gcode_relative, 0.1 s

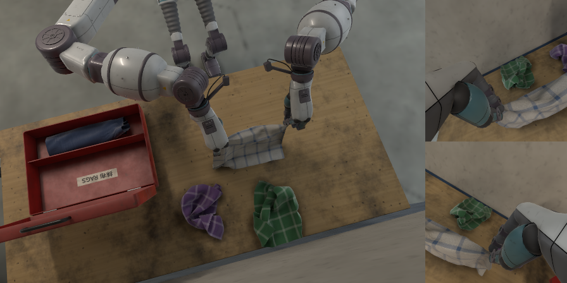R 873 -106 1019, 1 10 -100, 100 0 1, 0, tips 21 48 154, 29 64 155, 5 58 153. L 869 137 1017, 1 -11 -99, -100 1 -1, 0, tips 20 -49 154, 30 -60 154, 7 -63 154. Base. Camera 1165 -187 2020, -29 6 -96, 30 95 -4

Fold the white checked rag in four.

T1 G91 G1 X-11.2 Y1.3 Z-9.0
T2 G91 G1 X-11.0 Y1.3 Z-8.8
